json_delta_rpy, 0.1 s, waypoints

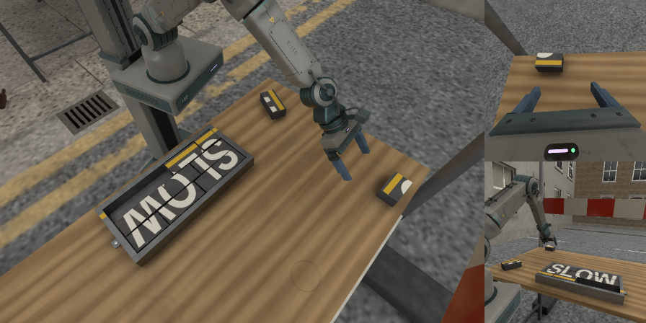R 788 -114 103, 68 -13 -72, -19 -98 -1, 100. Base. Camera 715 -597 698, -28 48 -83, 88 48 -2

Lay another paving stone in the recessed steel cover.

{"arm": {"position": {"x": 79.9, "y": 20.4, "z": -10.0}, "rotation": {"roll": -0.1, "pitch": -0.5, "yaw": -4.4}, "grip": 0.97}}
